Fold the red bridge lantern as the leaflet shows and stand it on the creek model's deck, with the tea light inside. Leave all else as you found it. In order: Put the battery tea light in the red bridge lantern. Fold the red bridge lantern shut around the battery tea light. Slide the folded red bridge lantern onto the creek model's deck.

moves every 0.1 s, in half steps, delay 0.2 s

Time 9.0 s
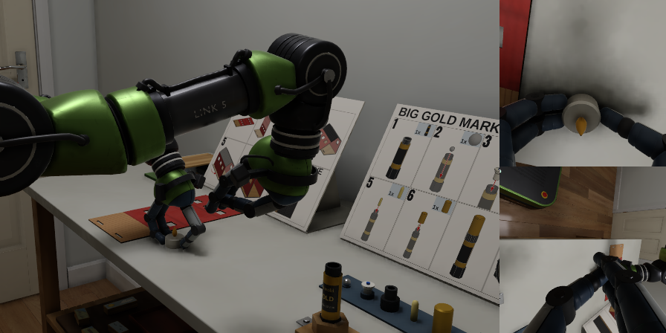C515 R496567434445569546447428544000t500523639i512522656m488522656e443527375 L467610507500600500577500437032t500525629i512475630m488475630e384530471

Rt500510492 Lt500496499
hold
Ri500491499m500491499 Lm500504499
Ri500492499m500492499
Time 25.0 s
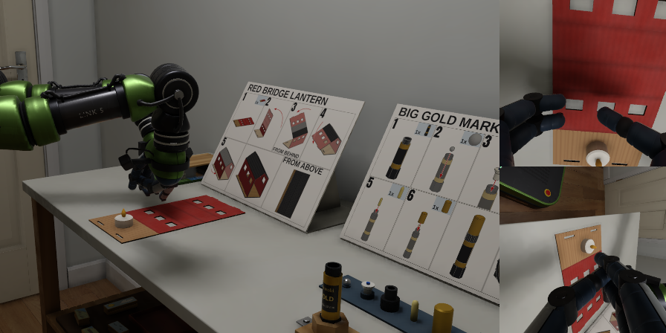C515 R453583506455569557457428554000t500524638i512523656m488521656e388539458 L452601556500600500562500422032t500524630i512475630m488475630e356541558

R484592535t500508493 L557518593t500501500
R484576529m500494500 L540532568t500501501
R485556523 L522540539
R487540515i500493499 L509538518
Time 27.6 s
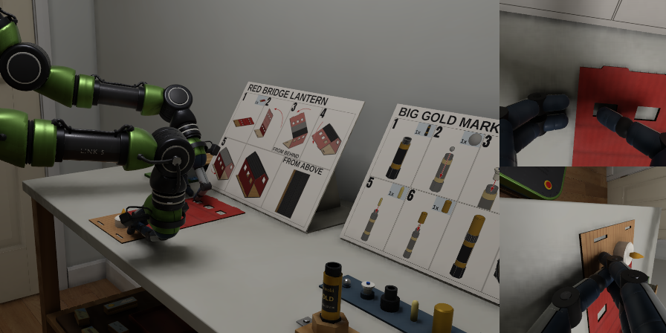C515 R449610516454567558457426552000t500527637i512527656m488527656e390538461 L467609578500600500562500422028t500523629i512478630m488478630e376530568

R494524500t500507495i500471493m500468492 L502504500
Rm500469492 L502506500
Ri500473494m500470492 L502510500
Rm500471492 L502512502
L500500502t500501501
R494524500 L500500502
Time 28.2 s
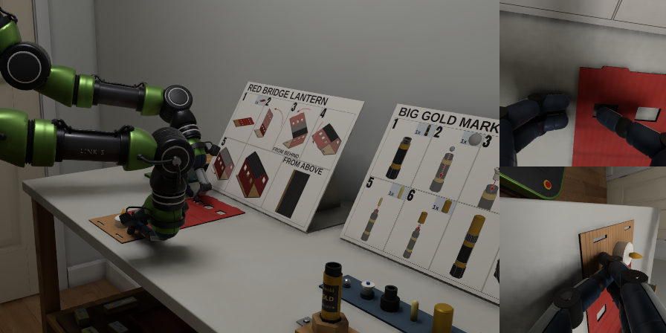C515 R449610516454567558457426552000t500528638i512527656m488526656e390538461 L467610578500600500562500422028t500523629i512478630m488478630e377530569

Lt500502502
Ri500473493
Lt500502501
R494524500t500506495 Lt500502501
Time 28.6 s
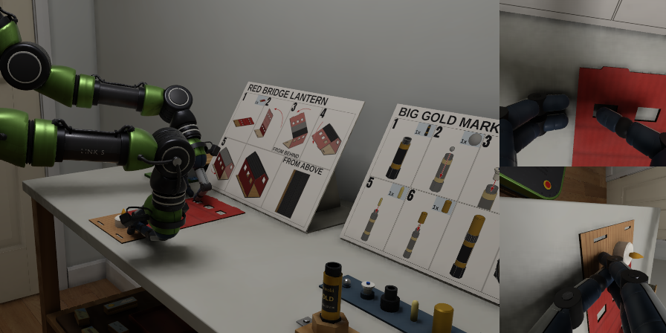C515 R449610516454567558457426552000t500528638i512527656m488527656e390538461 L467610578500600500562500422028t500523629i512478630m488478630e377530569

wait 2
Lt500496501i500505500m500505500
hold
Rt500506496 Lt500495500
R494524500m500470492 Lt500495500i500505500m500505500
R494526500 Lt500495500i500505500m500505500
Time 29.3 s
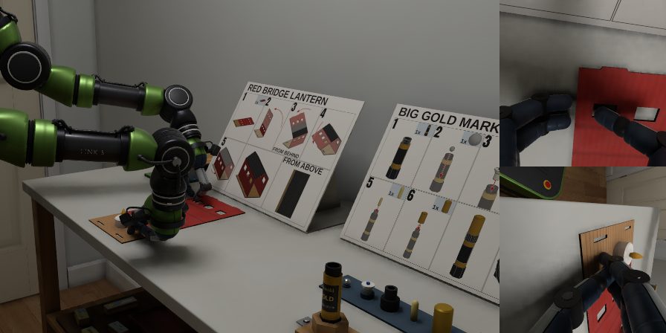C515 R449610516454567558457426552000t500528637i512527656m488527656e390538461 L467610578500600500562500422022t500520630i512481630m488481630e377530569

Ri500472493 Lt500495500m500505500
Lt500495500i500505500m500505500
Lt500500501i500505500m500505500
Lt500501500m500500501
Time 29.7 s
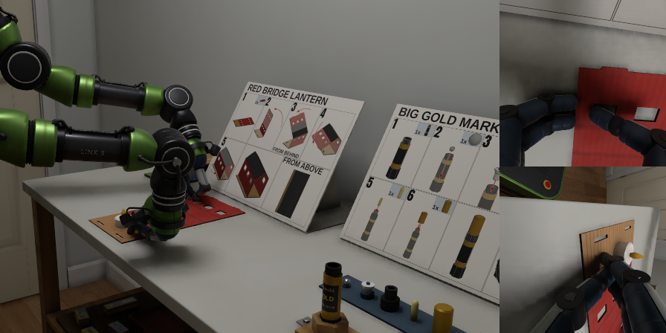C515 R449610516454567558457426552000t500529638i512528655m488527655e390538461 L467610578500600500562500422011t500515629i512486630m488487630e377530569

Lt500498499i500501499m500501499
Lt500495497i500502498m500502498
Lt500493497i500503498m500503498
Lm500504498
Li500504498
hold
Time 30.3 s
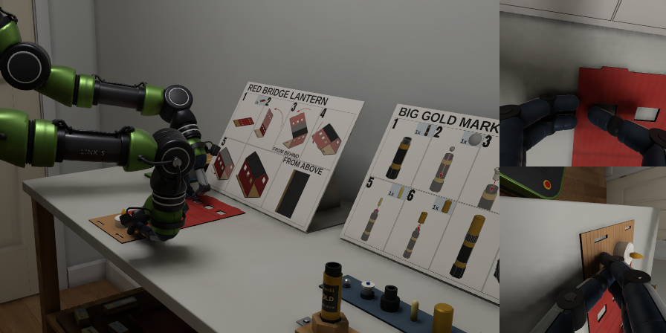C515 R449610516454567558458426552000t500529638i512528655m488527655e390538461 L467610578500600500562500422009t500514629i512487631m488487631e377530569

hold
L500496500506500496500
Rm500470491 L500488500509502489500
L498472498517502479500
L496460496523500473500
L494452494528500466500
L492450492530500466500
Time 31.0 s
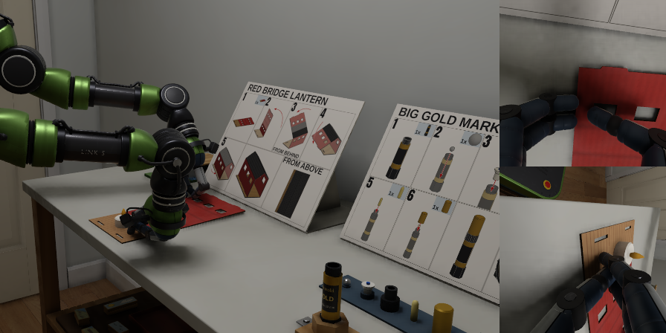C515 R449610516454567558458426552000t500529637i512528655m488527655e390538461 L467608578505600504562500422009t500514629i512487631m488487631e373533567

Rm500470492 L487452491530500464500
Ri500472493m500470493 L485452489528500464500
L483454487528500464500
Rt500505495 L481452485528500464500
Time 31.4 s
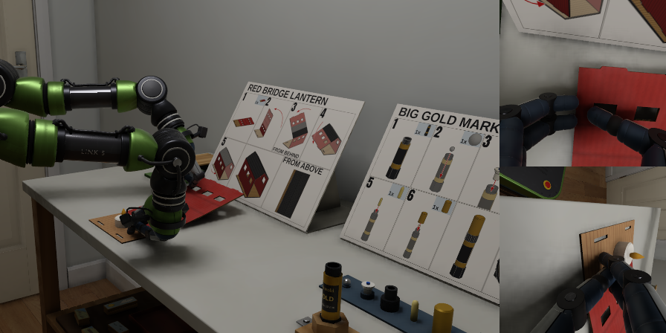C515 R449610516454567558458426552000t500529637i512528655m488527655e391538461 L466600578524595520562501422009t500513629i512487631m488487631e358540561

L479450481530500464500
Rt500505496 L475446477530500464500
L471444476530500464500
L468446472530502466500
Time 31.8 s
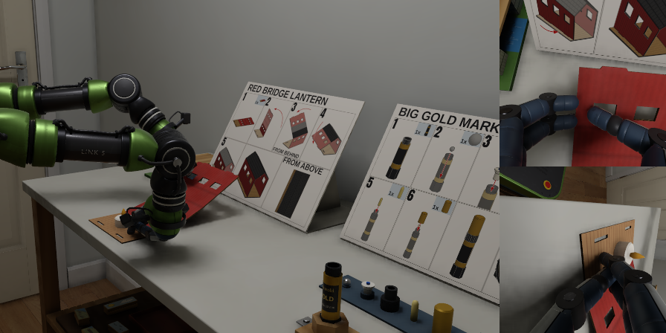C515 R449610516454567558458426552000t500529637i512528655m488527655e391538461 L464592576542584534562500422009t500513629i512487631m488487631e344544557

L466448470530502466500
L464452468530500464500
L460454466528500464500
R494526500 L460458466528500464500
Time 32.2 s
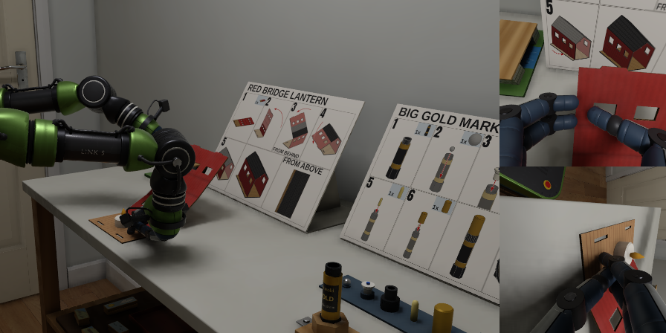C515 R449610516454567558457426552000t500529637i512528655m488527655e391538461 L459582572558567547562501422009t500513629i512487631m488487631e330545554

L464466468524502471500
Ri500471493 L473476475519502477500
L489492491506502494500
L508506506492500508500
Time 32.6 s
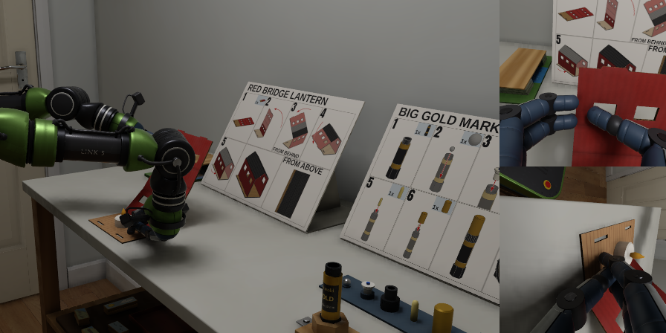C515 R449610516454567558458426552000t500529637i512528655m488528655e391538461 L453574567569546556563500422009t500514629i512487631m488487631e318545554

L525520519483500523500
L533528524476500529500
L536532526474500534500
L534534526472500534500
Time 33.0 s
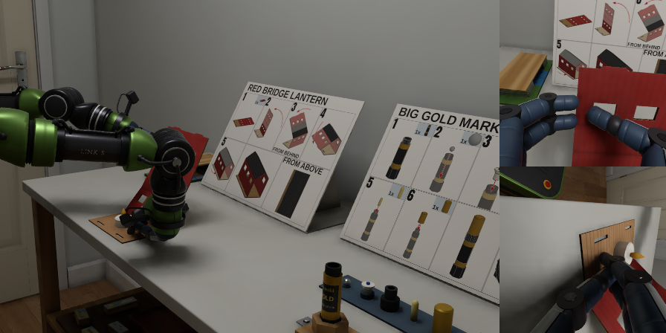C515 R449610516454567558458426552000t500529637i512528655m488527655e391538461 L452573566570545556562500422009t500514629i512487631m488487631e317545554

Rm500469492 L533536524472500536500
L531538524472500536500
L531540522472500536500
L529544522472500536500
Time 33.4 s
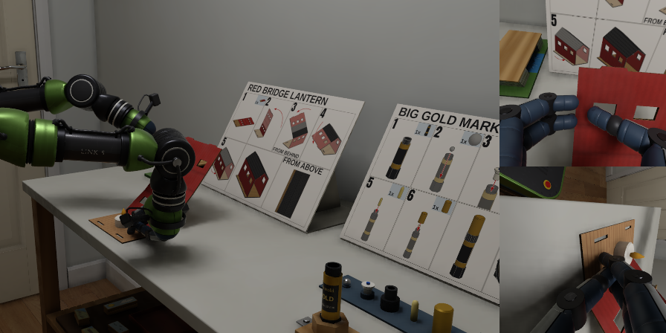C515 R449610516454567558457426552000t500529637i512528655m488527655e391538461 L457579571560564548562500422009t500513629i512487631m488487631e329545554

L527546521472500536500
L525544519472500534500
L521540515476500529500
L515532511481500523500t500496497i500504498m500504498
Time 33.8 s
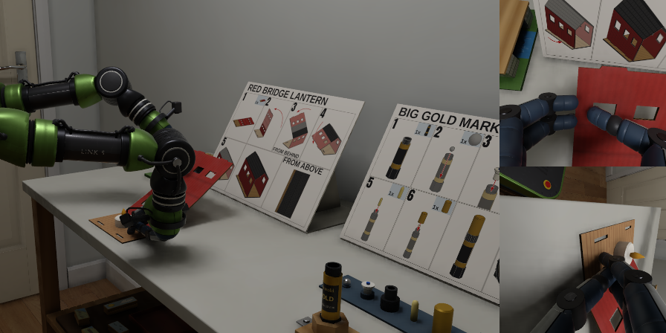C515 R449610516454567558457426552000t500529637i512528655m488527655e391538461 L462586574545581537562501422009t500513629i512487631m488487631e342544556

L508520508489500515500t500499499i500501499m500501499
Rt500505497 Lt500501500i500499500m500499500
Lt500502500i500498500m500497500
L502500500t500504500i500496500m500496500
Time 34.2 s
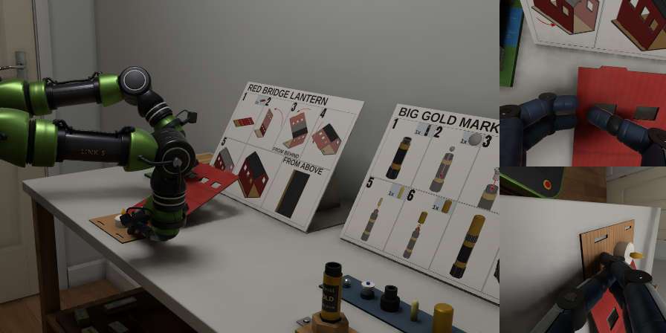C515 R449610516454567558458426552000t500529637i512528655m488527655e391538461 L464592576532591525562500422009t500513629i512487631m488487631e352542559

Rt500506495 Lt500509500i500491500m500491500
Rt500504496 Lt500510500i500491500m500491500
Rt500505495
Rt500504497
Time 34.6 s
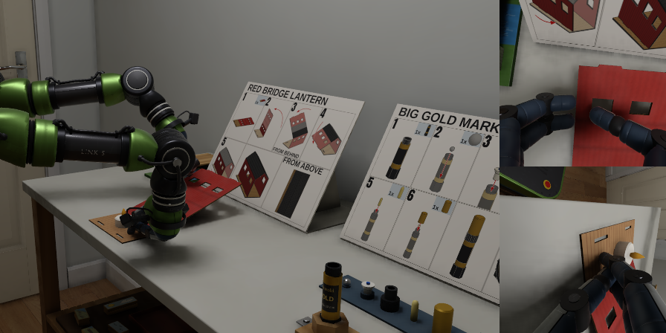C515 R449610516454567558458426552000t500530637i512528655m488528655e391538461 L464593576530592524562500422017t500517629i512483631m488483631e353542559

hold
Ri500471492 L502502500498500500500
L502502502492504494500
Rt500506495i500471493 L502504506483508487500
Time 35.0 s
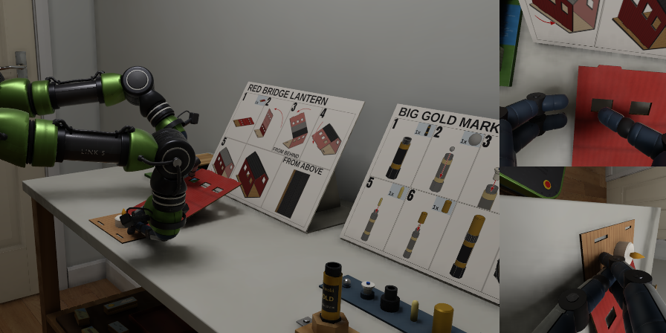C515 R449610516454567558458426552000t500530638i512528655m488528655e391538461 L465593576530592524562501422031t500525629i512477631m488476631e353542559

Rt500504497 L504504508475514479500
Rt500506495 L505504510471516476500
Rt500504497i500471494 L507504510468516474500
Rt500506495 L507504510466516474500
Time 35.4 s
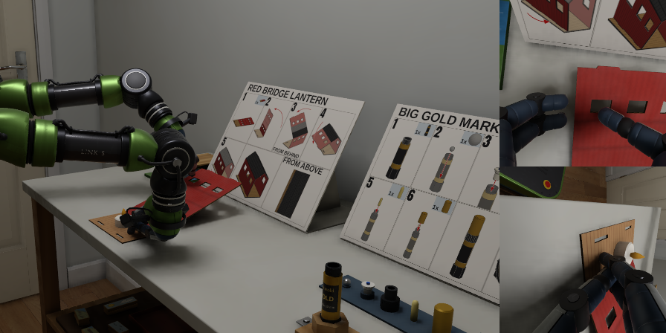C515 R449610516454567558458426552000t500530637i512528655m488528655e391538461 L465593577535592516559491420031t500525629i512476631m488476631e352542560

L509504510466516474500
Rt500504497 L510504507466518474500
L510504507466518472500
L510504505466518472500
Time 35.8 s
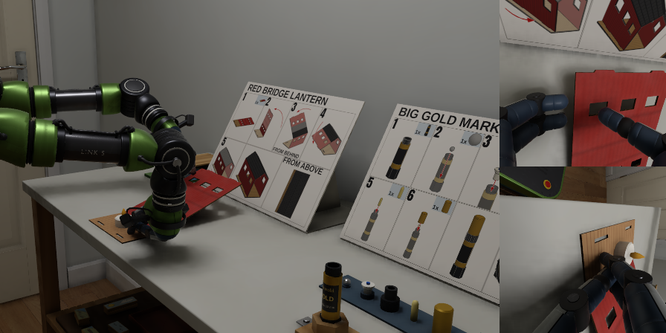C515 R449610516454567558457426552000t500530637i512529655m488528655e391538461 L466594577550586493547466418031t500525629i512476631m488476631e351542563

L510504505466516472500
Rt500505496 L512504503468516474500
Rt500504497 L514506501468516474500
Rt500505496 L514506503468516474500
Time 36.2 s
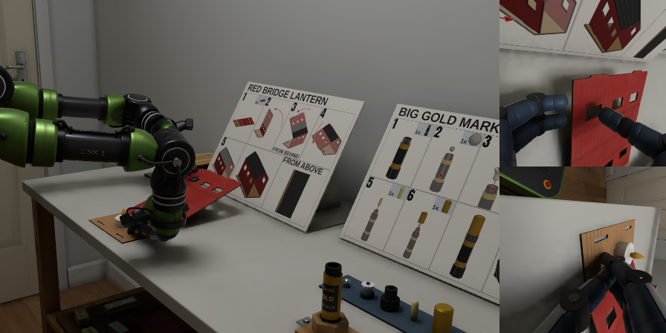C515 R449610516454567558457426552000t500530638i512528655m488528655e391538461 L468594578560576474534447422031t500525629i512476631m488476631e354540568

Rt500504497i500471493 L514504503471514478500
Rt500505496 L510502503475512481500
hold
L504502500492504494500
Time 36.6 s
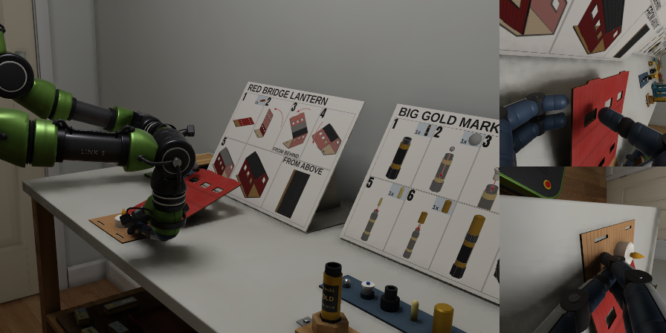C515 R449610516454567558457426552000t500530638i512528655m488528655e391538461 L470594578566561456518430431031t500525629i512476631m488476631e363536575

hold
hold
hold
hold
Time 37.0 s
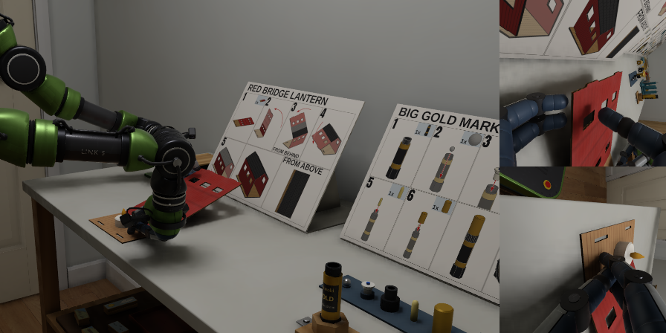C515 R449610516454567558457426552000t500530637i512528655m488528655e391538461 L471594578568554450513425436031t500525629i512476631m488476631e369532579

L500500500t500495501i500505500m500506500
hold
Rm500469491 Lt500495500i500505500
Lt500494500i500505500m500506500
Lt500494500i500505500m500506500
Rt500505495m500469492 Lt500495500i500505500
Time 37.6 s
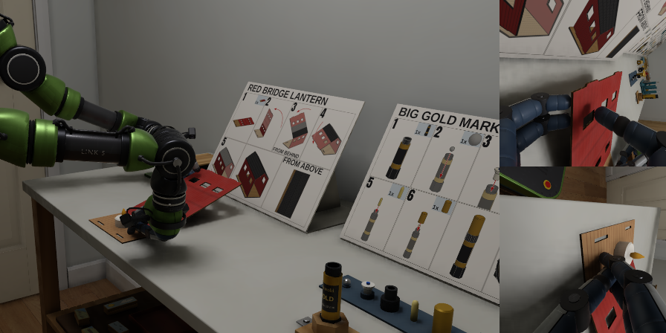C515 R449610516454567558457426552000t500530637i512528655m488528655e391538461 L471594578568554450513425435022t500521630i512481631m488481631e369532579

Rt500504496 Lt500495500i500505500m500506500
Rm500469493 Lt500494500i500505500m500506500
Li500505500m500506500
Lt500495500i500505500m500506500
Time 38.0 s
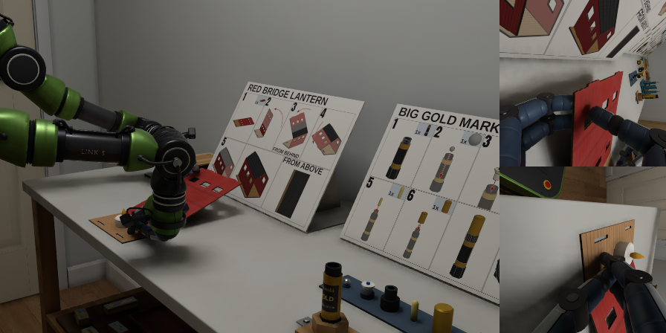C515 R449610516454567558458426552000t500530637i512528655m488527655e391538461 L471594578568554450513425436011t500514630i512486631m488487631e369532579

Lt500500499i500506500m500501499
Rm500469492 Lt500494495i500504497m500505496
Lt500488491i500508494m500510493
Lt500483487i500511491m500513491
Lt500484489
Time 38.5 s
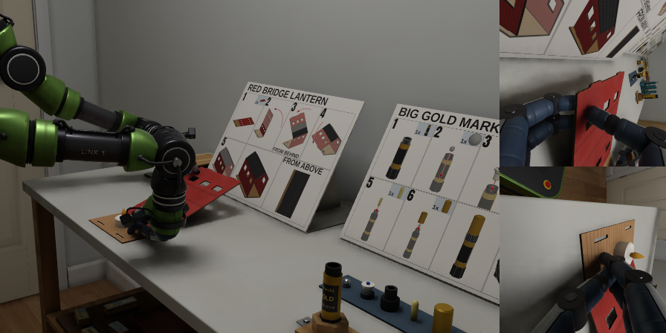C515 R449610516454567558458426552000t500530637i512528655m488528655e391538461 L471594578568554450513425436002t500511629i512491631m488491631e369532579

Lt500485490
L496492498506500492500
L489474491513500479500
L481456485520500467500
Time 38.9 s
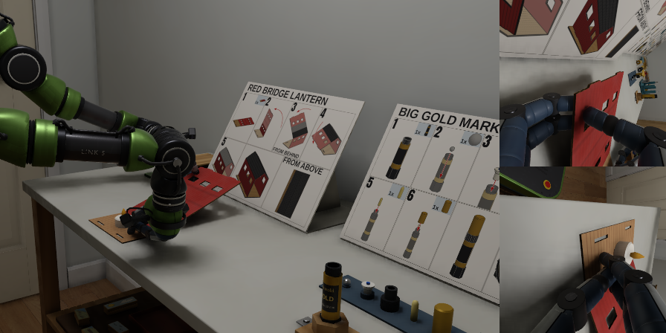C515 R449610516454567558458426552000t500530637i512528655m488528655e391538461 L471594577568554450512424436001t500509627i512491630m488491631e369532579

L477446481524500461500
L475444477526502458500t500487492
L473448475528502458500
L471452476528504456500
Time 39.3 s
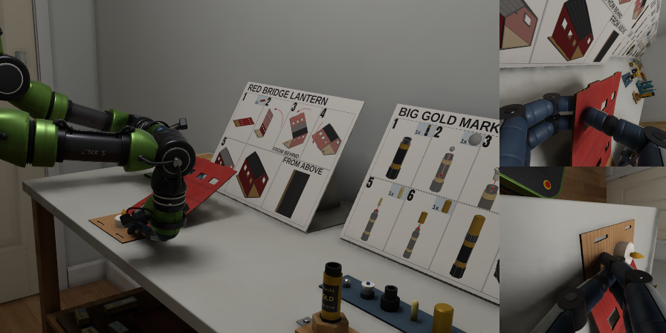C515 R449610516454567558458426552000t500530637i512528655m488528655e391538461 L469588576575547454501429430000t500508627i512491630m488491631e361537574

L470456474528504456500
L468458474524504461500
L466460472520502467500
L466462472517502473500
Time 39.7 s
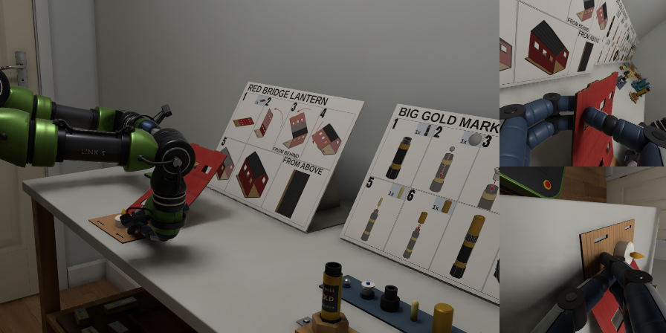C515 R449610516454567558458426552000t500530637i512528655m488528655e391538461 L464579572585532458482444419000t500508627i512491630m488492630e351541568

Rt500505497 L466464470515502477500
L460464464517502475500
L447462455520502469500
Rt500504496 L441468449520502467500
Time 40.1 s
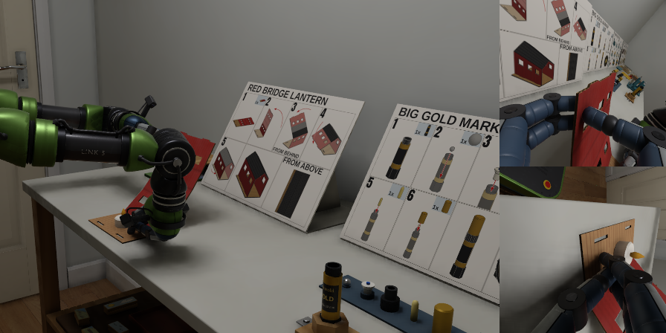C515 R449610516454567558458426552000t500530637i512528655m488528655e391538461 L459573568589523460474454415000t500508627i512491630m488492630e344543564

Rt500504495 L437482447518504469500
Rt500505495 L452502459517504473500
Rt500504496 L473522477517504475500
Rt500505496 L494536494517502475500t500488493m500515491
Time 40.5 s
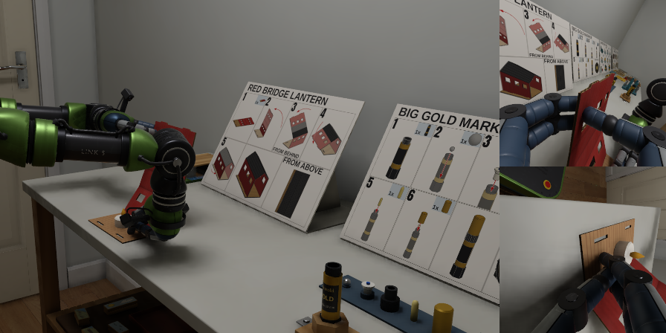C515 R449610516454567558458426552000t500530637i512528655m488528655e391538461 L450566561591510460465471411000t500508628i512492630m488491631e334545558

L508538506513502479500
L515538511511502481500
L517538513509502485500
L519542515511500483500
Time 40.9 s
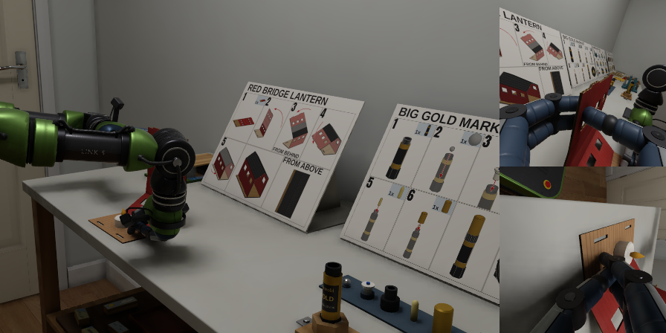C515 R449610516454567558458426552000t500529637i512528655m488528655e391538461 L449570560591501459460484410000t500508628i512492630m488491631e334545558

L519552513511500483500
L513558509513502481500
L506554504513502481500
L502548500515502479500
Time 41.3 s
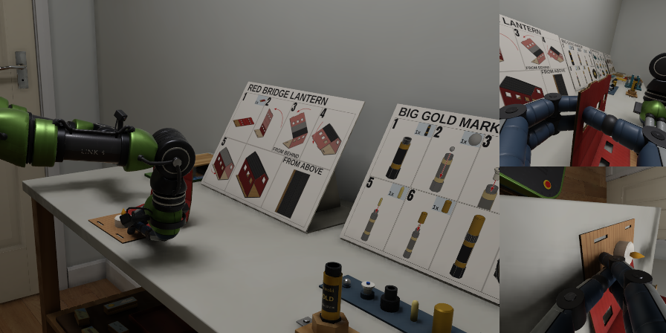C515 R449610516454567558457426552000t500529637i512528655m488528655e391538461 L452576562590495458457494410000t500508628i512492630m488492630e340544561

L498550496515502481500
L496548494511502485500t500487490i500510493m500512492
Rt500505497
R494528498
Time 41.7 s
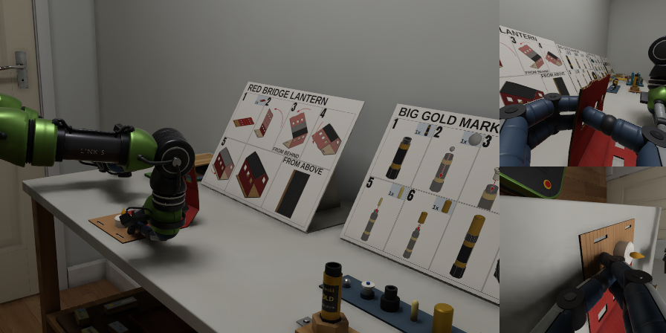C515 R449610516454567558457426552000t500529637i512528655m488527655e391538461 L452582562589487455456507411000t500507628i512492630m488491631e347542566

hold
Rt500504496
Rt500504496
Rt500506495 L498506498500500500500
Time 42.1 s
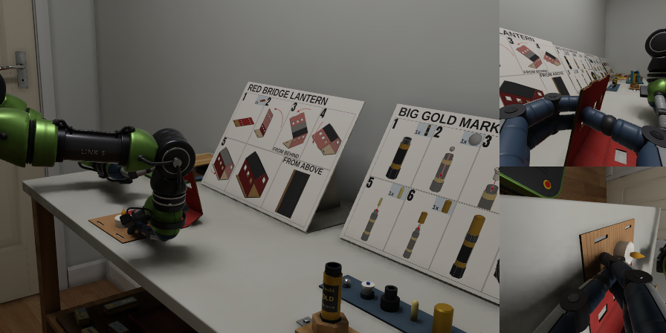C515 R449610516454567558458426552000t500530637i512528655m488528655e391538461 L452585562588486455456510411000t500506627i512492630m488490631e350542567

Rt500504496 L494502494506500494500
L487498489511500483500t500488492m500515491
L479490483519500475500
Rt500505497 L475484477522500467500
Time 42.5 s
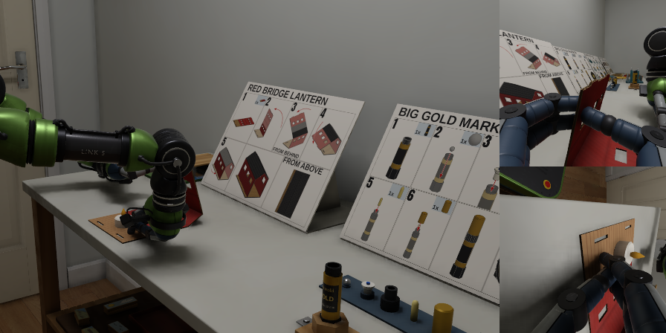C515 R449610516454567558458426552000t500530637i512528655m488528655e391538461 L451584562587485454456513411000t500506627i512492630m488491631e350542567

L468478472526502464500
L464472468528504462500
L462468466528506462500
L460466466528508462500
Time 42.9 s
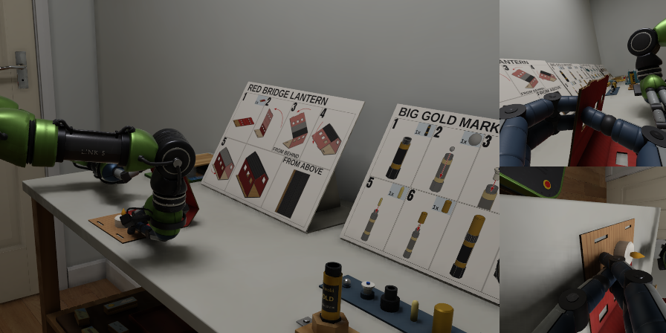C515 R449610516454567559458426552000t500530637i512528655m488528655e391538461 L447581558584475451459532415000t500507627i512492630m488492631e346543565

Rt500505495i500471494 L456470460528510462500
Rt500504497 L452474457530510462500
L447480451530510462500
Rt500504497i500471494 L443484449530510462500
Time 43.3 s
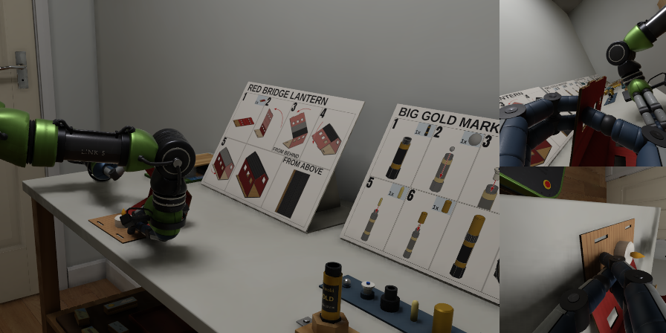C515 R449611516454567559458426552000t500530637i512528655m488528655e391538461 L441576553576468444464551422000t500507627i512492630m488492630e339545561

Rt500504496 L441490447530510462500m500512493
Rt500505495 L441498447530510462500
Rt500506494 L441506445530510464500
Rt500504496 L439514445532510464500
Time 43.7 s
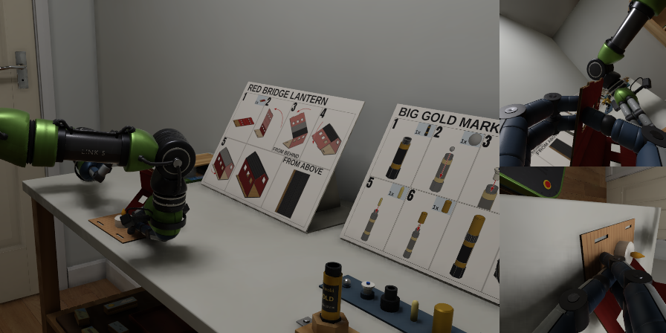C515 R449611516454567558458426552000t500530637i512529655m488528655e391538461 L430573544564463433474572436000t500506627i512492630m488492630e331545556

L437524443532510464500
L439534445534510466500
L443542449534512466500
L449544455534510468500
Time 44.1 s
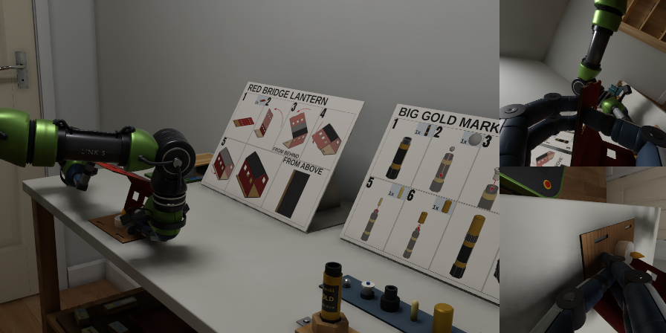C515 R449611516454567558458426552000t500529637i512529655m488528655e391538461 L421575536554464424486585449000t500506627i512492630m488492630e323545552

Ri500471493m500469492 L458544462532510470500
L468540470530510472500
L481532481530510472500t500489492i500511492
L494522492532510472500
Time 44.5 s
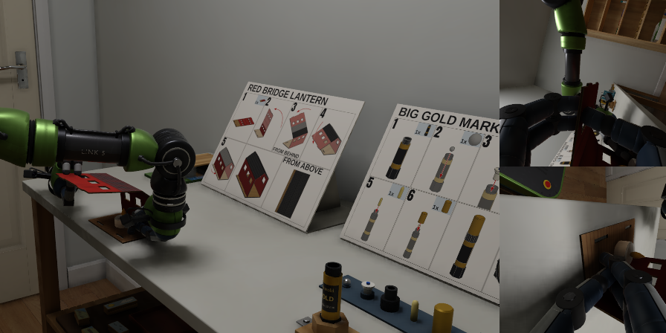C515 R449610516454567558458426552000t500529637i512529655m488528655e391538461 L411582528543471414503595469000t500506627i512492630m488492630e317545549

L504516502534510472500
L508514506536512472500
L510514507538510470500m500510496
L511514509538510470500
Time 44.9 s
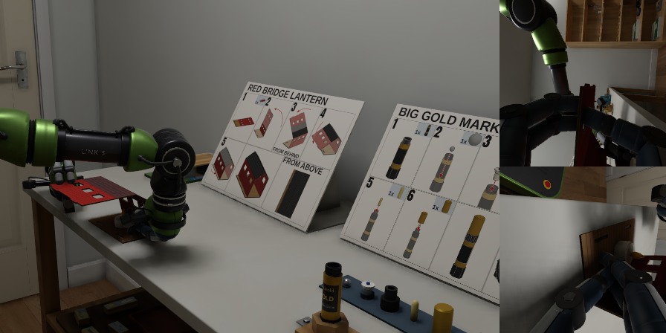C515 R449610516454567558458426552000t500529637i512528655m488528655e391538461 L409586526535479409515597483000t500506627i512492630m488493629e315545549

L513514509538510472500
Rt500505497 L515514511538510472500i500513491
L515514511538508472500
L515514513538506472500
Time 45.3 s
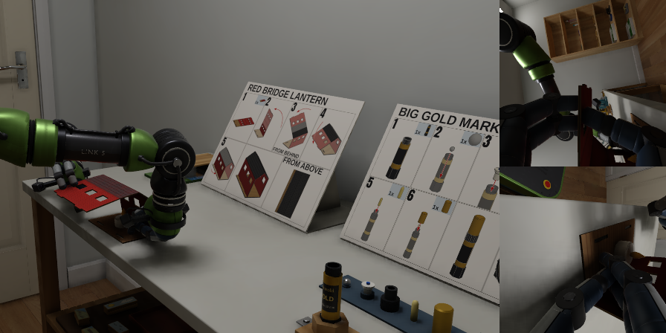C515 R449610516454567559458426552000t500529637i512528655m488528655e391538461 L410589527527495404533594504000t500506627i512491631m488494629e316545549

L515512511540506472500
L517510513541506474500i500514489m500508496
L517510513541506474500
L517510513541504474500
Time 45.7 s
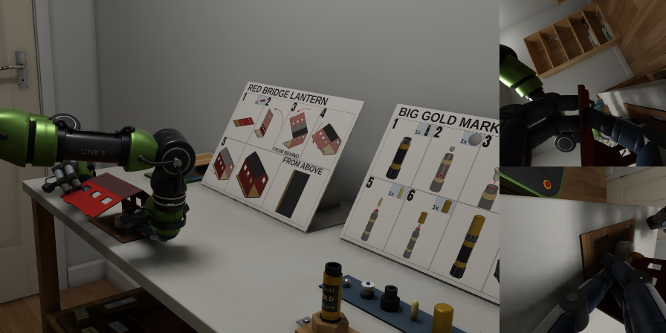C515 R449611516454567558458426552000t500530637i512529655m488528655e391538461 L412591529524511403549585522000t500507627i512490631m488494629e315545549

L515510513541504474500
L515510513543504474500
L517510513543504474500
L515510511545504473500i500516487m500507497
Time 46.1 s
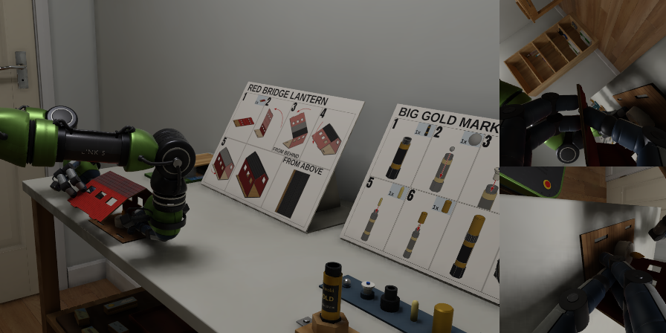C515 R449611516454567558458426552000t500530637i512529655m488528655e391538461 L415593531524528407561570537000t500507627i512489631m488494629e313544549

L515512511543502474500
L515512511543502474500
L517512513543500474500
L515514511545500473500
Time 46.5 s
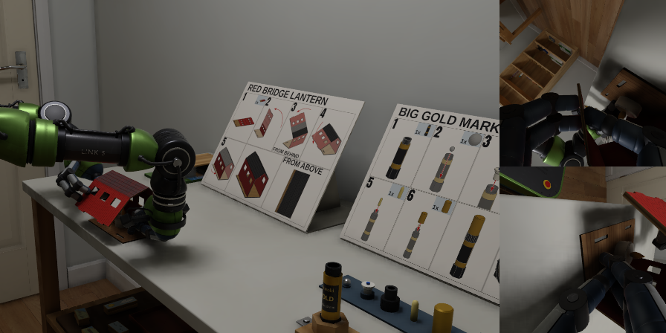C515 R449610516454567558458426552000t500530637i512529655m488528655e391538461 L417595533528545415571550550000t500507627i512489631m488494629e309544548

L513514509545498473500
Rt500506495 L510516507545498473500
Rt500505497 L506520506543496476500
L506520504541496476500
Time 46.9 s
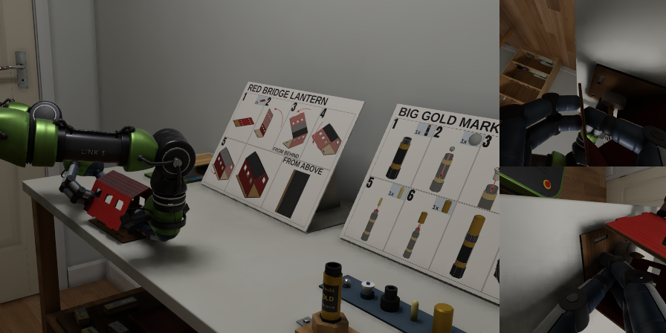C515 R449610516454567558458426552000t500530637i512529655m488528655e391538461 L419598535536558427576526559000t500507627i512490631m488493630e304543549

Rt500504497 L504518504537496478500
L504512502529496482500
Rt500502497 L502508502519498489500
Rt500503496 L502504500
